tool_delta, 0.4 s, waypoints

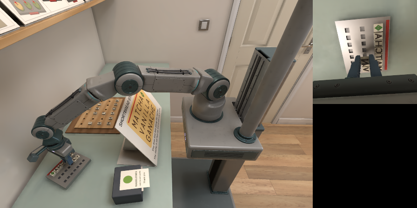R -418 653 401, 0 100 0, -91 0 41, 19. Base. Camera 710, -2 64 77, 100 3 0

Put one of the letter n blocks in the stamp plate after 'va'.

R498500518500500500490 B500500500
